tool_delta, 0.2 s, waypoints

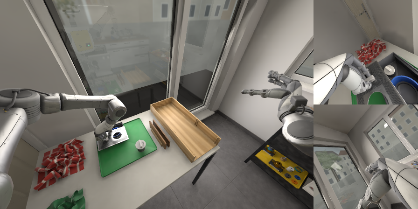R 394 209 385, -29 17 94, 87 -37 34, 104, tips 9 -10 133, 25 112 135, 7 113 135, -11 113 131. L -310 595 401, 0 100 -1, 89 0 46, 9, tips 16 -36 134, 26 -61 136, 7 -61 135, -11 -45 61. Base. Camera 721, 0 64 77, 100 0 0

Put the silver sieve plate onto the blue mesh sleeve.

R500500500500500500500 L554496501500501502491t502479492i497511495m499509496r500499500 B500500500
